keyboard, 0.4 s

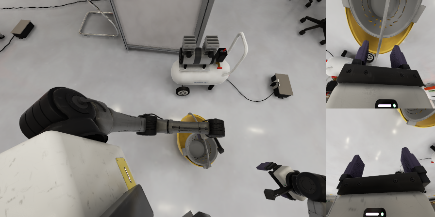R 449 585 -83, 0 100 0, -51 0 86, 94. L 245 741 121, 0 100 0, -97 0 -23, 55. Base. Camera 1171, 0 93 36, 100 0 0

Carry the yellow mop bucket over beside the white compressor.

L> r49 z39
